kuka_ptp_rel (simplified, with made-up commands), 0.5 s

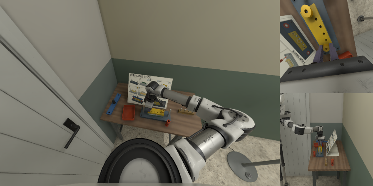R joints 71 88 -103 121 -99 80 164, 637 -74 86, 0 0 -100, -92 39 0, 21. Torso joints 607. Base. Head 0 49. Camera 248 0 709, 66 0 -75, 0 -100 0

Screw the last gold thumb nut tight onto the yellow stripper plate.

PTP_REL {A1 -0.01, A2 0.00, A3 0.01, A4 0.00, A5 0.00, A6 0.00, A7 0.20}
GRIP(35.4)
